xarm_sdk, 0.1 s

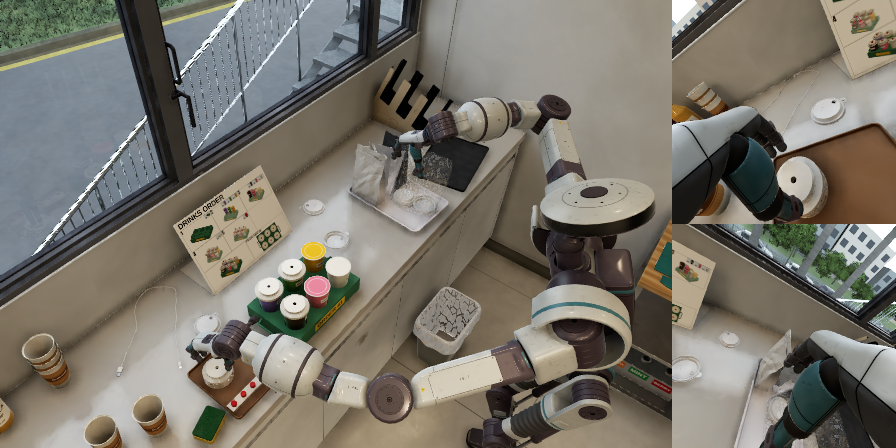R 583 -470 340, 0 -1 -100, 77 -64 0, 116, tips 21 -10 153, 30 126 155, 6 126 155. L 1010 333 92, -1 -1 -100, -99 16 0, 75, tips 21 -10 153, 29 -106 155, 6 -105 154. Base. Camera 431 1090 1579, 18 -68 -71, -96 -27 1
right.set_servo_cartesian([583.0, -470.2, 339.8, 179.9, 0.4, 50.5])
right.set_gripper_position(830)
right.move_thumb(21.2, -10.5, 152.9)
right.move_index(30.2, 125.9, 154.7)
right.move_middle(5.9, 126.3, 154.5)
left.set_servo_cartesian([1010.3, 333.0, 92.1, 179.7, -0.6, -99.4])
left.set_gripper_position(535)
left.move_thumb(21.3, -10.2, 153.4)
left.move_index(29.5, -105.6, 154.8)
left.move_middle(6.0, -105.4, 154.4)
base.move(0.0, 0.0, 0.0)

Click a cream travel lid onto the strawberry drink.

right.set_servo_cartesian([583.2, -470.1, 339.4, 180.0, 0.4, 50.5])
right.move_thumb(20.9, -10.2, 152.8)
right.move_index(30.1, 125.7, 154.7)
right.move_middle(5.4, 126.6, 154.4)
left.set_servo_cartesian([1009.7, 334.1, 72.9, 179.7, -0.5, -99.4])
left.move_thumb(21.5, -10.3, 153.4)
left.move_index(29.4, -105.5, 154.9)
left.move_middle(5.2, -105.9, 154.4)
base.move(-0.1, -0.1, 0.0)
